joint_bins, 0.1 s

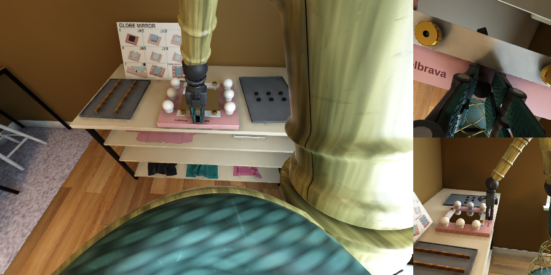R joints 156 -11 3 125 17 -30 13, 589 -145 53, 1 0 -100, -34 -94 -1, 20. Torso joints 461. Base. Head -19 52. Camera 119 -24 522, 58 -20 -79, -33 -95 0

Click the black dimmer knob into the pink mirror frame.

129 128 128 128 128 127 128 81 128 128 128 128 128 128
